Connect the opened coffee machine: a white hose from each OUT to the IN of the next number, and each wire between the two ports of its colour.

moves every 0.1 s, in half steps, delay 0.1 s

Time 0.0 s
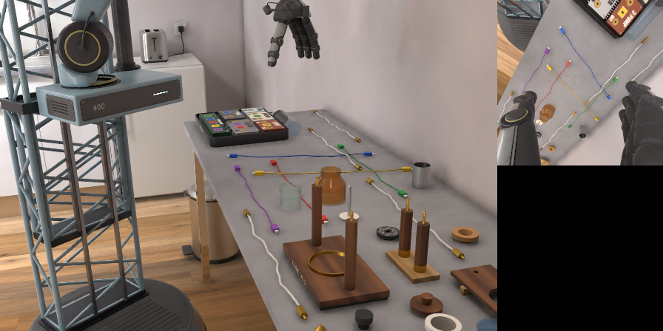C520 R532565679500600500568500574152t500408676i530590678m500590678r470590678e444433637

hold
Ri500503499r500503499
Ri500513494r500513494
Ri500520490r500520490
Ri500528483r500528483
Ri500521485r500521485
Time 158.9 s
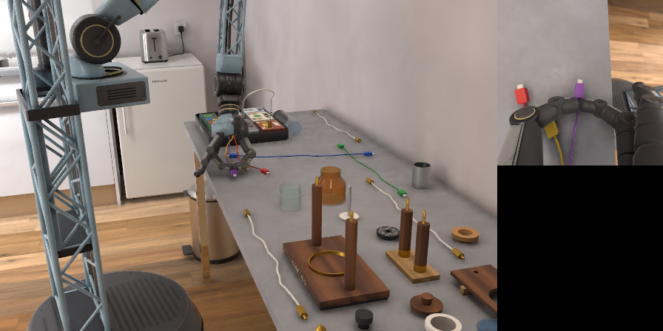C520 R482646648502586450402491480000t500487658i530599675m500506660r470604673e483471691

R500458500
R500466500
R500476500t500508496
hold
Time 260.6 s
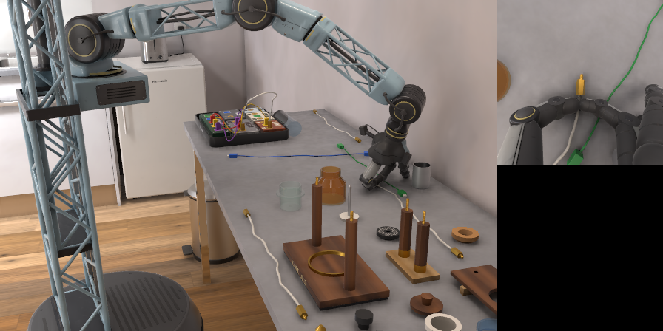C520 R586650617480592534574492567000t500487658i530615665m500507661r470616664e506524621

Ri500492505r500493505
R496500498
R496494498i500493504
R498486499
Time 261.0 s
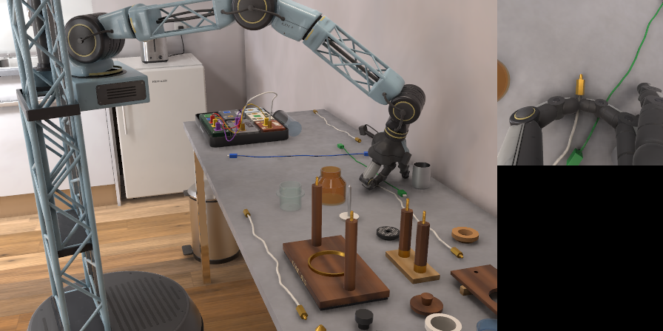C520 R586650617481592534574491567000t500487658i530606671m500507661r470615666e506523621

R498476499i500495503
R499464502i500497502r500496503
R499456502t500506497i500497501m500490494r500497502
R500456500t500504498i500499500m500492496
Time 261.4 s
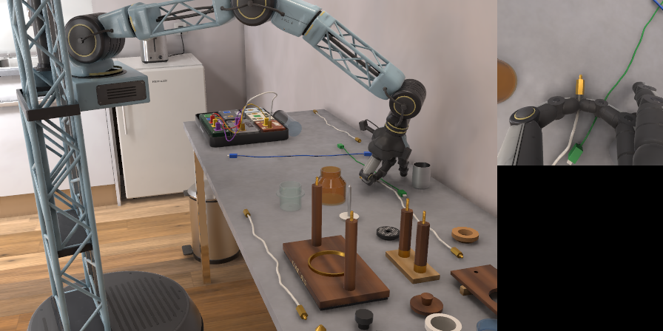C520 R585645616480592534574492567000t500487658i530600675m500507661r470609670e505520621

R501464498r500501499
R500476500i500499500r500501499
hold
Ri500499500r500498501
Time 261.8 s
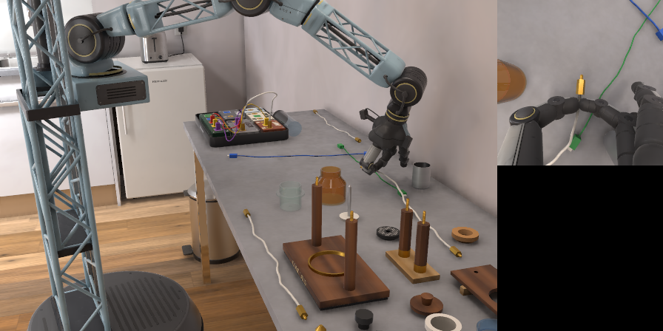C520 R585638616480592533574492567000t500487659i530598675m500507662r470607671e504515621

Rr500497502
Rr500497502
R496496505500502500500i500501500r500497501
R489486515503504499500r500499500
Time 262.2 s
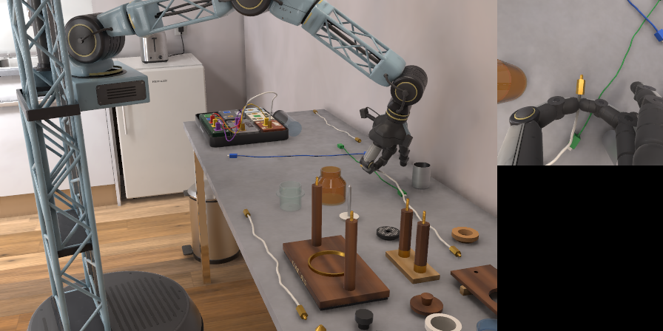C520 R585638617479592533574492567000t500487659i530597675m500507662r470605672e504514622

R479474530503506499500r500499500
R469464543502510496500r500496502
R462454557503512495500t500505497m500492495
R454446564504514495500i500499500r500495502
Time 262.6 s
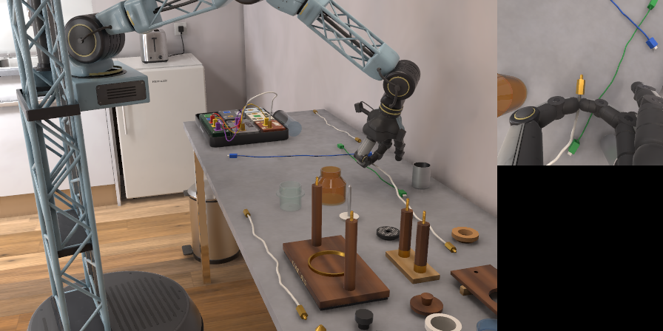C520 R582634622482592535577491563000t500487659i530598675m500507662r470602673e502504623

R453446566504514495500i500498500m500491494r500496502
R455454561504514495500t500506496i500498501m500489493r500496501
R460472552504512497500t500507496m500488493r500497501
R461498544504510497500t500506497i500499501m500489494
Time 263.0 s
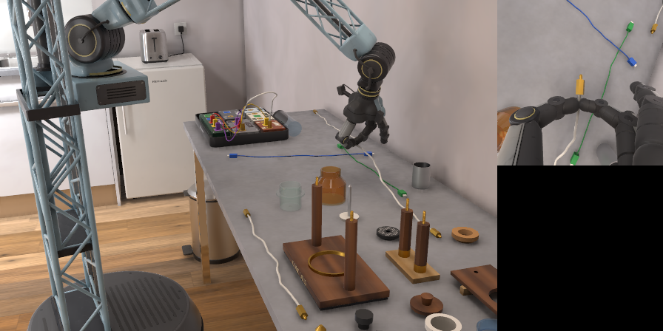C520 R572623635490591539582486555000t500487658i530596675m500507662r470597675e494484626

R460528536504510497500t500504498m500492496
R455558529504512495500r500501500
R460576519504512495500t500505497i500501499m500492495e506516483
R471586510504510497500
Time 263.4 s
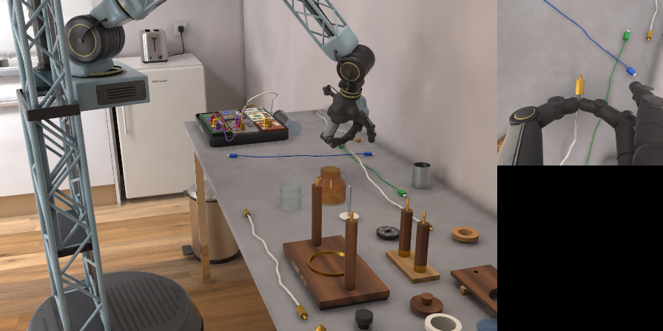C520 R564628643495591542586482548000t500487659i530595676m500507662r470595676e491479626

R482582505501508498500t500506497m500491494
R492566503t500505497i500499500m500492495r500499501
R497544501t500506497m500491494
R500526500t500506496m500489493
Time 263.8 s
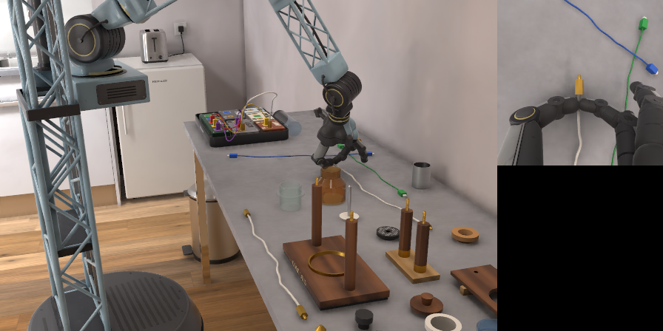C520 R560644645499590543588481543000t500487659i530596676m500507662r470596676e494487622

R498514499t500504497m500492495r500499500
R501504498i500501500r500500499
R500500500i500502500r500502499
Ri500502499
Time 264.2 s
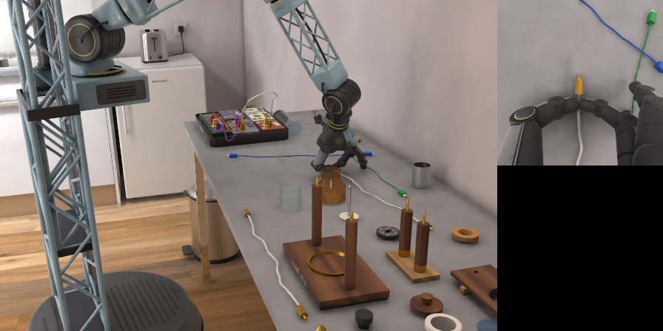C520 R560648645499590543588480543000t500486659i530595676m500507662r470595676e495490622

Rr500502499
hold
Rt500504498i500503499m500494496r500503499
Rt500499499i500512494m500501497r500512493
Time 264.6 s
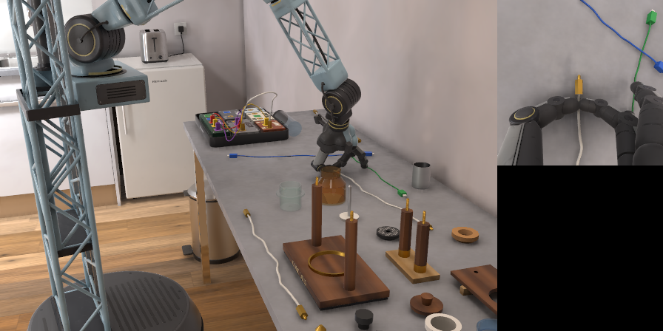C520 R560648645499590543588480543000t500486658i530597675m500507662r470597675e495490622

Rt500493499i500520488m500510498r500517490
Rt500491500i500520487m500513499r500516490
Rt500492500i500516489r500516489
Ri500510492r500512491
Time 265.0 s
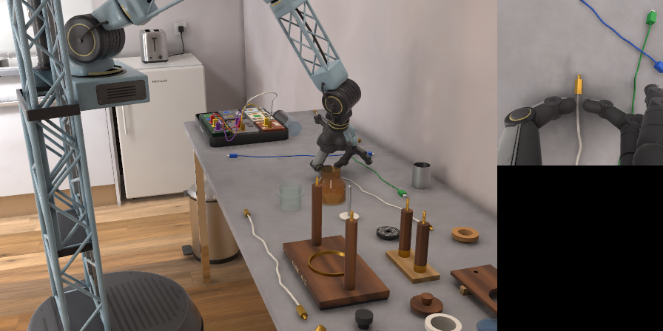C520 R560648645499590543588480543013t500480658i530618663m500517660r470615665e495490622

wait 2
Rr500502498
hold
R500492500
R500472500
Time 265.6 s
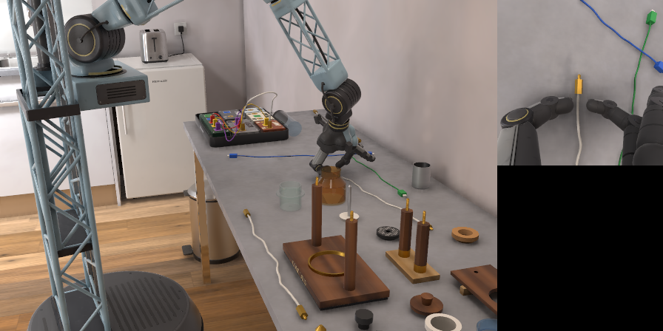C520 R560648645499590543588480543020t500477658i530623659m500520660r470623659e495490622

R500454500500498500500
R500442500502496501500
R499454502506490505500
R502482501510480511500
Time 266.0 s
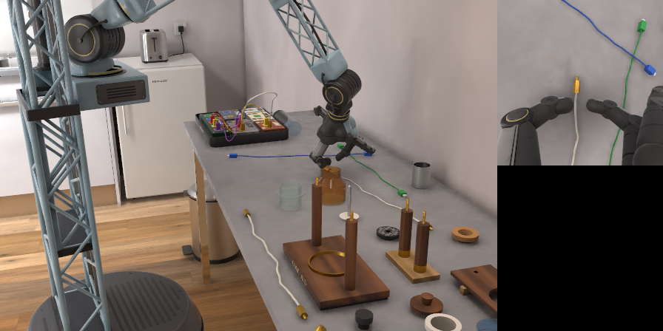C520 R560640645499590543588480544020t500477658i530623659m500521660r470623659e493484623

R502510501515470516500
R502526501518464522500
R500526500518466522500
R499522502514474518500
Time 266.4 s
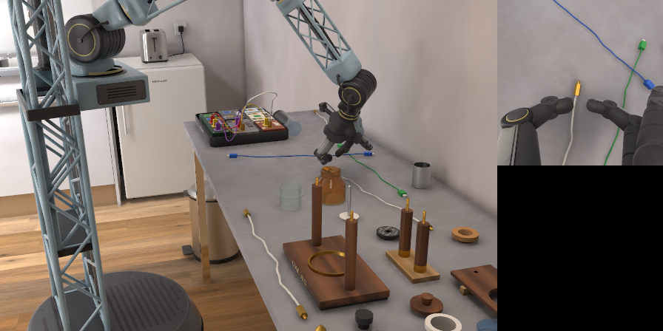C520 R560639645481585550580484558020t500477658i530623659m500521660r470623659e497493621

R501514503507484512500
R499508502503490508500
R499504502503494504500
hold
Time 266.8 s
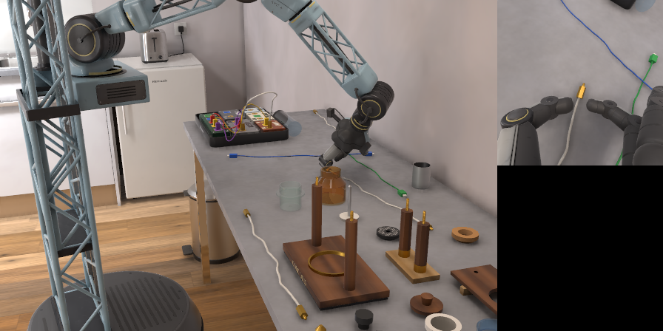C520 R559642645466579551573488568020t500477658i530623659m500521660r470623659e502506621

R500500500
hold
hold
R499502502
R499504502500498500500
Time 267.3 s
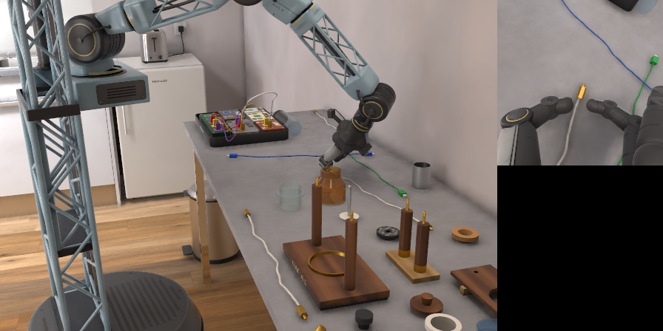C520 R559642646465578552572487568020t500477658i530623659m500521660r470623659e502507621

R499508502499496502500
R500510500499496502500
R502510501500496500500
R499508502500496500500
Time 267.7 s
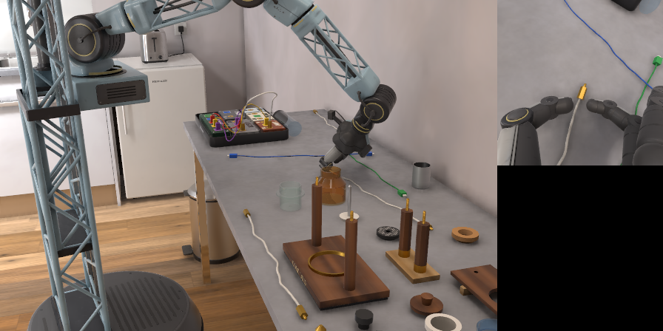C520 R559644646463578551571488570020t500477658i530623659m500521660r470623659e503509622

R499508502500496500500
R499510502500496500500
R500510500
R500508500
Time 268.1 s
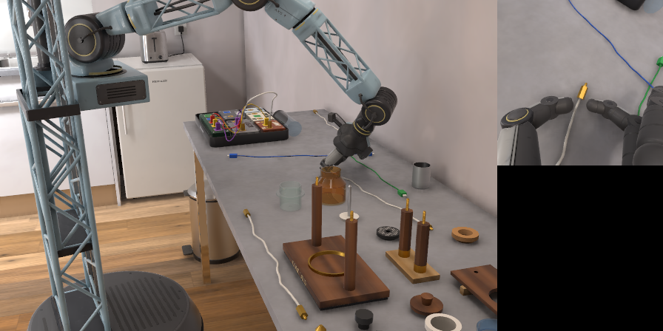C520 R559646646462578550569488572020t500477658i530623659m500521660r470623659e504511622

R500508500
R500508500
R500508500
R500508500
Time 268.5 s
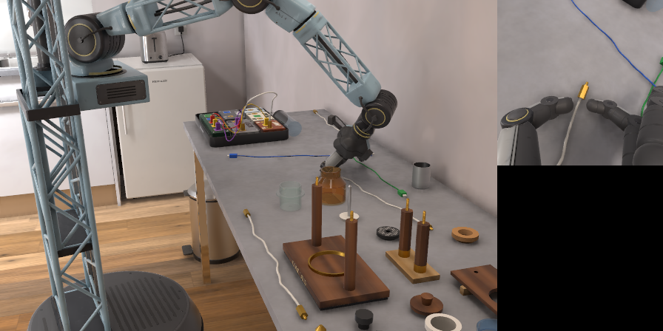C520 R559647646462578549568488572020t500477658i530623659m500521660r470623659e504512622

R500510500
R500508500
R500508500
R500506500r500503497
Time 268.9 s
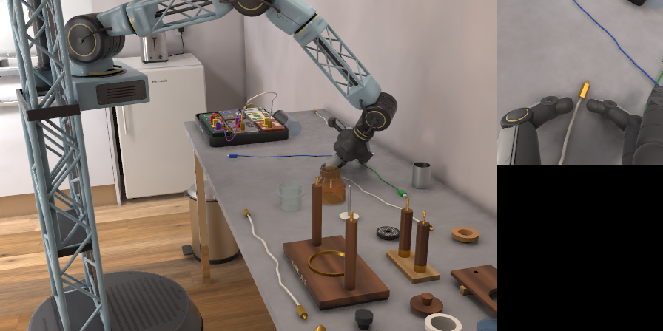C520 R559649646462578550568488572020t500477658i530623659m500521660r470623659e504514622

R500500500
Rr500504496
Rt500500501
Rr500505495
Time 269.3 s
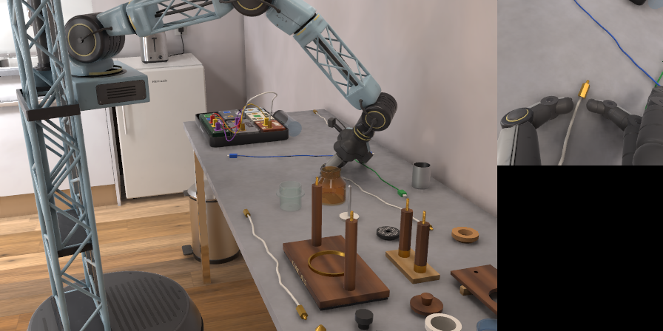C520 R559649646462578549568488572020t500477657i530623659m500521660r470623658e504514622

Rr500504496
Rr500503497
Rm500499500r500501499
Rt500504500m500496499
Rt500505500m500494500r500501499
hold
Rt500504500m500495500
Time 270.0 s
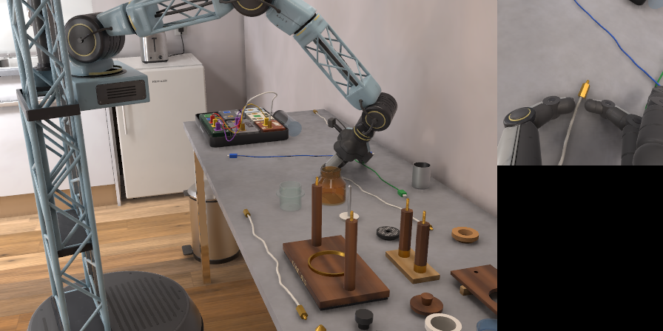C520 R559649646462578549568488572012t500481658i530623659m500516660r470623658e504514622

Rt500503500m500495500
Rt500503500m500495500
Rt500504500m500495500
Rt500504500m500495500
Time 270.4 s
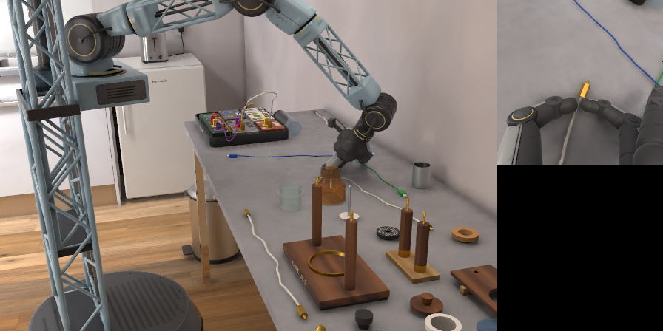C520 R559649646462578550568488572003t500484658i530623659m500511660r470623658e504514622

Rt500505500m500495500
Rt500505500m500495500
Rt500505499m500495499
Rt500505499
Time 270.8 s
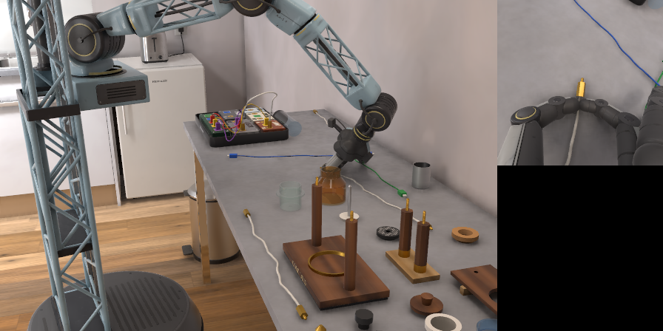C520 R559649646462578550568488572000t500488659i530623659m500507662r470623658e504514622

Rt500503498m500495497r500501499
Rt500506496i500498501m500490494r500498502
Ri500494505m500489493r500493506
Rt500504497i500491507m500492495r500490508
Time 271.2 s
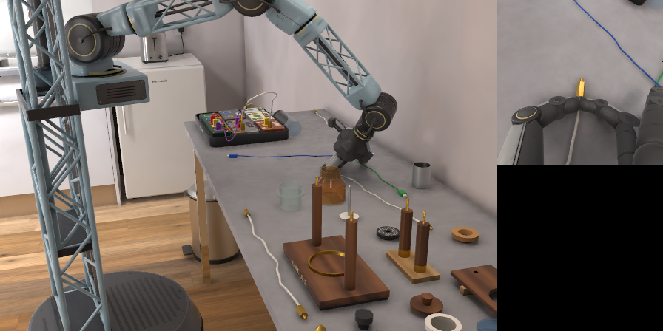C520 R559649646462578550568488572000t500488659i530620661m500507662r470622659e504514622

R497496501t500505496i500493505m500490494r500490508
R497492501t500506496i500495503m500489494r500490507
R498484499t500507495i500499501m500488493r500491507
R500474500m500487492r500492505
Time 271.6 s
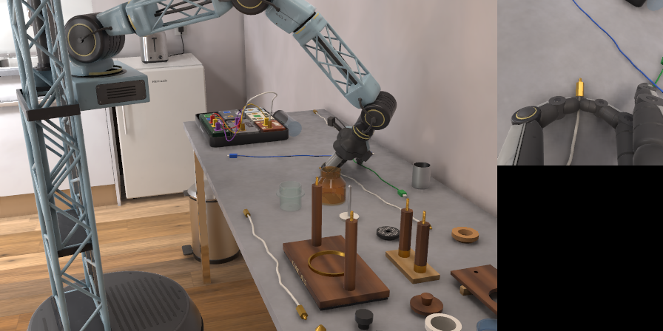C520 R559648646462578550568487572000t500488659i530606672m500507662r470614666e504513622

R500464500t500508494i500503498m500486491r500492505
R500454500r500497502
R500458500i500501499
R500466500r500505497
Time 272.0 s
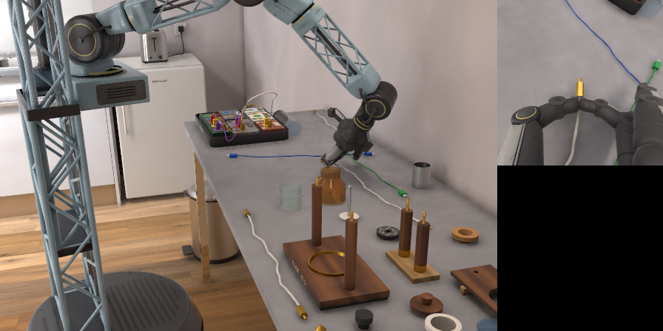C520 R559640646462578549568488572000t500488659i530606671m500507662r470603673e503507622

R499480502
R500490500
R500498500
hold
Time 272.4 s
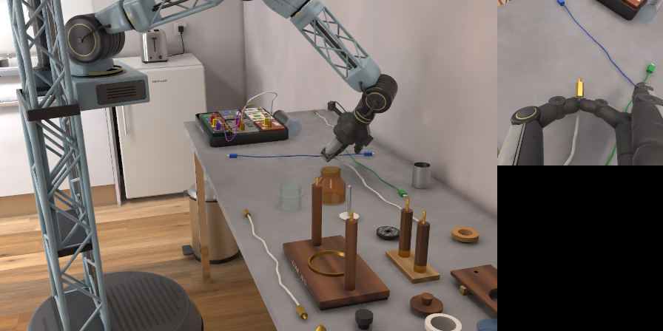C520 R559637646462578549568488572000t500488659i530603673m500507662r470607671e501504622

hold
R498498504
R496494518496500498500
R492488536494502495500
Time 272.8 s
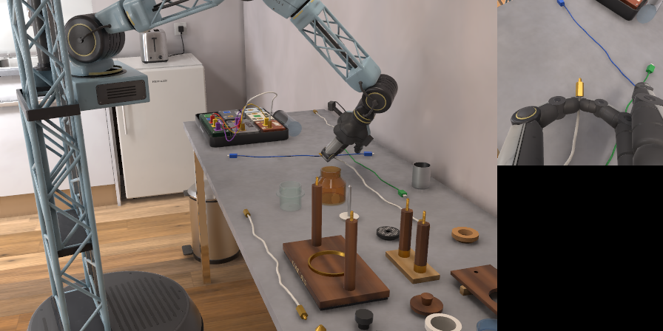C520 R559637646462578549568488572000t500488659i530603673m500507662r470607671e501504623

R487480560489504490500
R481474577486506487500
R478468598483506485500
R474466610481506484500
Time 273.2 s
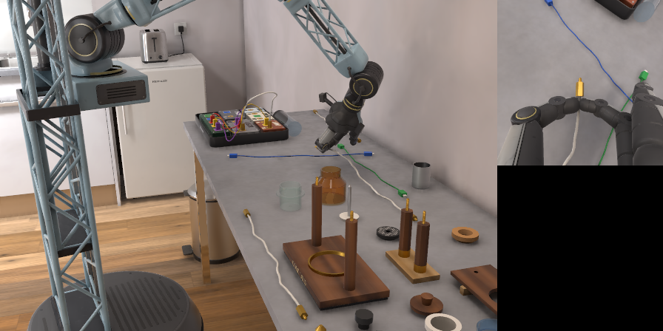C520 R556633659469584544570489571000t500488659i530603673m500507662r470607671e499493630

R475464617479508483500
R475464617480510482500
R479464618476512480500
R482466618474512481500e453434597
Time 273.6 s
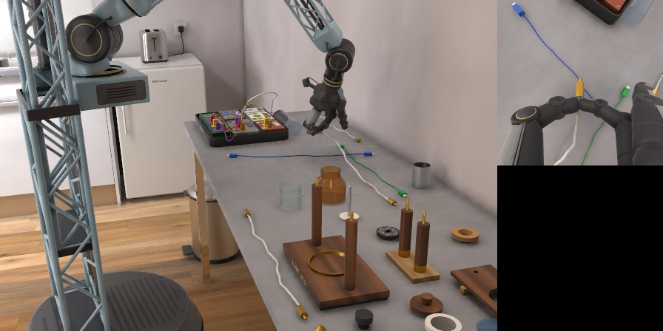C520 R552626683482593533573490568000t500488659i530603673m500507662r470607671e492475648

R487466616474514481500e456446588
R491470607474516481500e459456591
R490472604473516483500e459466605
R489474606472516484500e459478609
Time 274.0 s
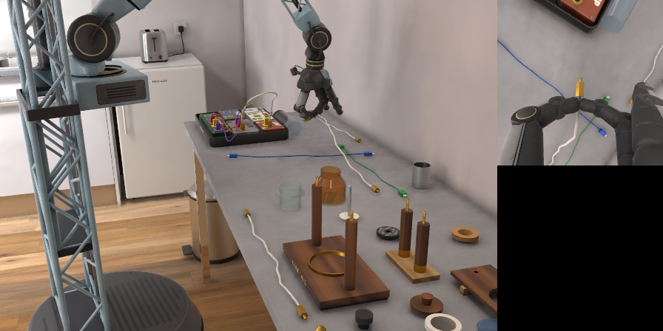C520 R550620705498599515579492561000t500488659i530603673m500507662r470607671e483463668

R491474602472516484500e458488611
R492476596474514485500e459496609
R491480593476514486500e462504604
R482482589474514485500e461506601
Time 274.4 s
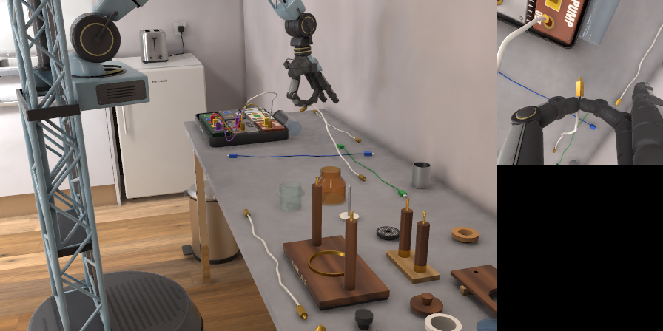C520 R548615725509600497584494554000t500488659i530603673m500507662r470607671e475460689

R468484591473514483500e457508599
R452490592472516480500e453512597
R431498589473516478500e451516594
R414508583471516477500e453520589
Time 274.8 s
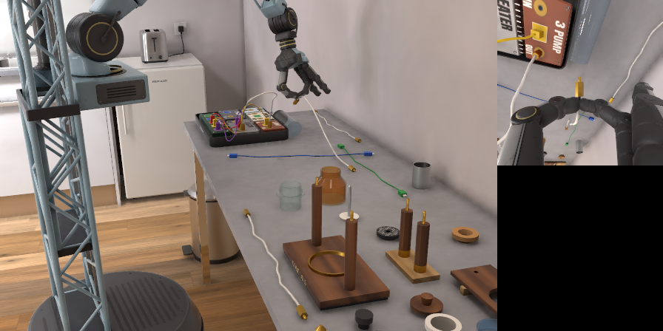C520 R541612744519595477589493545000t500488659i530603673m500507662r470607671e466461709

R401518572470514475500e457528586
R399526563471512473500e461538586
R406536544474510472500e452544592
R420536528477506474500e442546594
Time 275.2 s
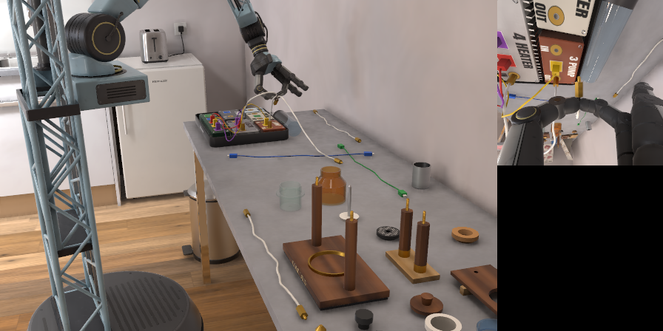C520 R522615758533584457591484539000t500488659i530603673m500507662r470607671e457466726

R438534515481504480500e440542584
R455526510486504487500e455534563
R471516504491502491500
R484510501
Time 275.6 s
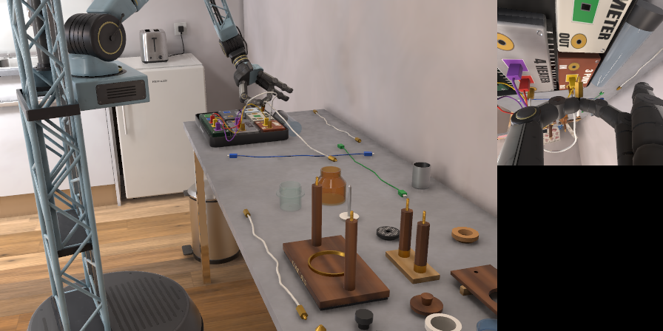C520 R510622761542574447590477538000t500488659i530603673m500507662r470607671e446474743

R494504499496500498500
hold
hold
hold
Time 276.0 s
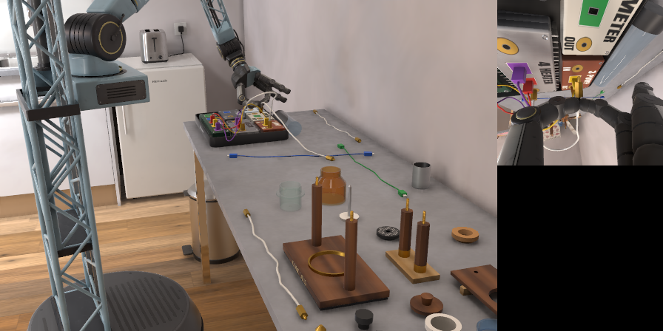C520 R509622761543572445589476539000t500488659i530603673m500507662r470607671e444476745

R500512496501500498500
R501524494500502496500
R502530492499502493500
R503524493499500493500
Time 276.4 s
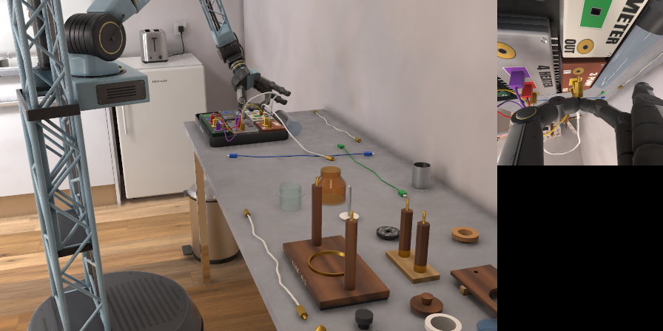C520 R509626760544571445589475538000t500488659i530603673m500507662r470607671e444478747

R504516491
R504510491
R504508491
R504506491
